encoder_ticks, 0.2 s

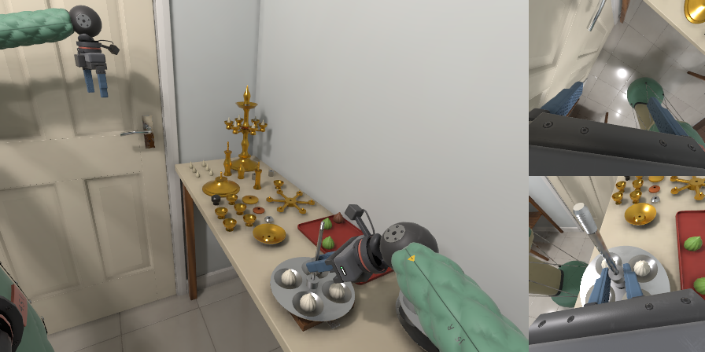R joints 114 77 -112 119 -42 58 -62, 622 -296 99, -1 77 -64, 100 1 0, 23. L joints 13 116 11 110 124 -102 24, 512 557 358, 0 0 -100, 0 -100 0, 110. Torso joints 494. Base. Camera 161 -530 521, 69 60 -40, 68 -73 6
3340,2920,777,3407,1568,2711,1343,23,2197,3373,2173,3305,3455,887,2318,110,494,0,0,2048

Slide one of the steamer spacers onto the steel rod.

3359,2917,734,3410,1568,2692,1326,0,2196,3378,2177,3300,3459,884,2316,110,489,0,0,2048
